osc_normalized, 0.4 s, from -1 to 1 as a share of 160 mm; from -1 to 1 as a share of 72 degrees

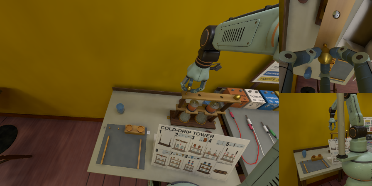R 441 8 1081, 0 0 -100, -98 20 0, 18, tips 0 -17 145, 13 9 145, -16 8 146. Base. Head 6 52. Camera 47 218 1516, 61 6 -79, 10 -99 0

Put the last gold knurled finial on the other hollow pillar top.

[0.006, -0.006, -0.104, 0.000, 0.000, 0.000, 0.69, 0.000, 0.000, 0.000, 0.002, -0.002, 0.006, 0.010, 0.003, 0.000, 0.000, 0.000, 0.000, 0.000, 0.000]
